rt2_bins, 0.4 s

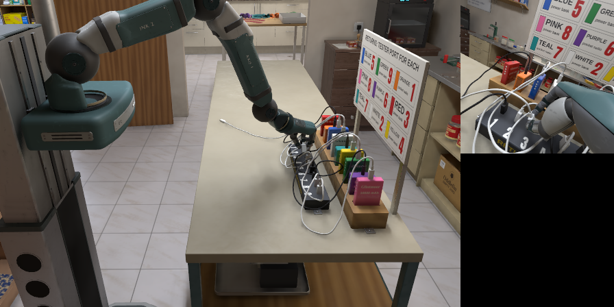R 661 288 80, 16 38 -91, 98 1 18, 4, tips 15 33 124, 16 59 126, 6 45 63. Base. Camera 421 -872 639, -1 89 -45, 100 0 -1

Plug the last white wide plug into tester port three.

0 131 129 126 132 135 123 254 128 128 128 128 128 128 128 128 128 128 128 128
